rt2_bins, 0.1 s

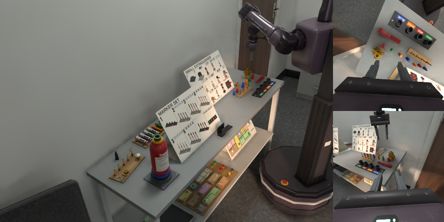R 382 -205 161, 47 81 -35, 87 -50 0, 34. L 525 102 189, -1 0 -100, -81 59 1, 52. Base. Camera -1163 1390 1084, 79 -28 -54, -37 -93 -7

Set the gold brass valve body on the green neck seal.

0 128 128 128 128 128 128 175 137 125 113 129 127 102 134 128 128 128
